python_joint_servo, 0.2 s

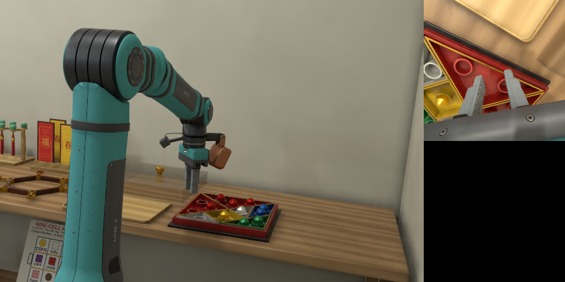R joints -17 -1 110 0 71 49, 605 162 76, 0 0 -100, 53 85 0, 31. Camera -536 -620 468, 83 53 -18, 54 -84 7
arm.servo_j([-0.291, -0.024, 1.922, -0.004, 1.239, 0.851])
arm.gripper.move(0.031)

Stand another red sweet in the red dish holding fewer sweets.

arm.servo_j([-0.414, -0.008, 1.906, 0.001, 1.240, 0.972])
